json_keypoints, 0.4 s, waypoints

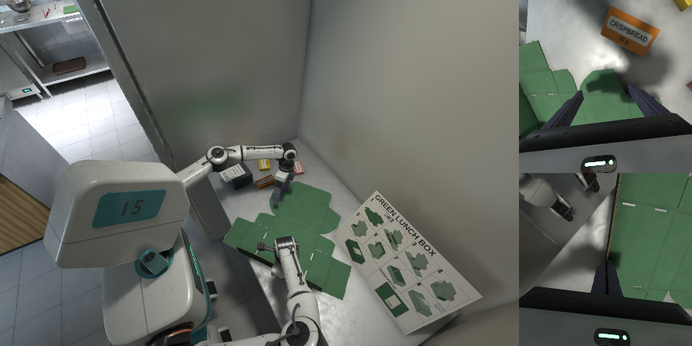R 427 -72 55, 3 2 -100, 78 63 4, 2. L 583 254 42, -19 -15 -97, 76 60 -24, 109. Base. Camera 252 -331 1066, 22 58 -78, 91 -41 -4
{"right": {"points": [422.7, -74.7, 174.4, 418.2, -79.2, 54.1, 435.4, -65.2, 55.0]}, "left": {"points": [605.9, 272.7, 158.8, 632.1, 293.1, 26.7, 534.2, 215.3, 58.3]}, "base": [0.0, 0.0, 0.000]}

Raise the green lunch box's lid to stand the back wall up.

{"right": {"points": [422.7, -75.4, 162.1, 417.8, -79.4, 41.9, 433.7, -66.8, 42.5]}, "left": {"points": [592.5, 261.1, 151.6, 619.6, 282.2, 19.8, 521.5, 204.1, 50.2]}}
